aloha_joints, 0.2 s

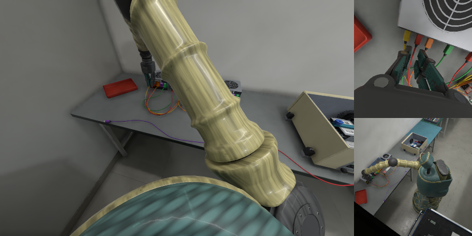R joints 130 -11 -16 76 23 -59 28, 901 -220 80, 0 1 -100, -67 -74 0, 18. Torso joints 478. Base. Head -27 46. Camera 123 -37 527, 61 -31 -73, -45 -89 0
[2.277, -0.198, -0.277, 1.319, 0.405, -1.034, 0.488, 0.16, 0.478, 0.000, 0.000, 0.000, -0.469, 0.810]

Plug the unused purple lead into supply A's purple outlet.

[2.338, -0.219, -0.211, 1.394, 0.370, -1.005, 0.367, 0.16, 0.478, 0.000, 0.000, 0.000, -0.466, 0.810]
